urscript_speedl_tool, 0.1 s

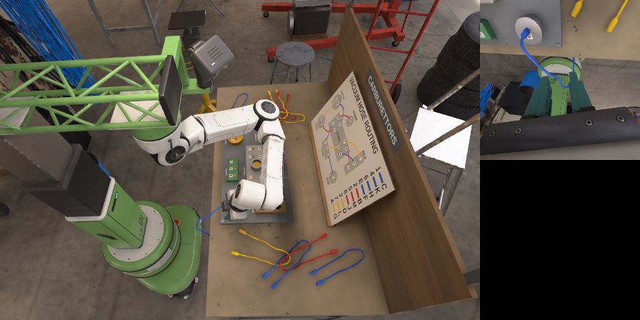R -104 936 389, -37 92 14, 14 20 -97, 30. Base. Camera 1125, -5 84 55, 100 7 0

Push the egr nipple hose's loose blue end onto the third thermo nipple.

speedl(in_tool([-0.092, 0.101, 0.137, 0.22, -0.20, 0.67]), a=5)
rq_move(174)
set_base([0.000, 0.000, 0.00])
